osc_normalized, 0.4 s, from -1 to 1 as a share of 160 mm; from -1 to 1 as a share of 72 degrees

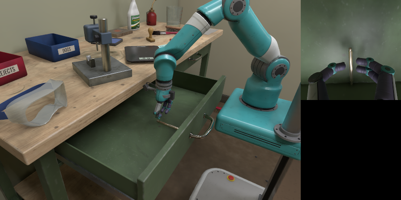R 361 277 43, 0 0 -100, 4 -100 0, 20, tips 0 -18 108, 10 17 109, -10 17 109. Camera 40 867 502, 47 -73 -50, -84 -55 2

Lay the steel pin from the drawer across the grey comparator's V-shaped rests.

[0.000, 0.001, -0.029, 0.000, 0.000, 0.000, 0.63, 0.000, 0.000, 0.000, 0.000, 0.000, 0.000, 0.000, 0.000, 0.000]
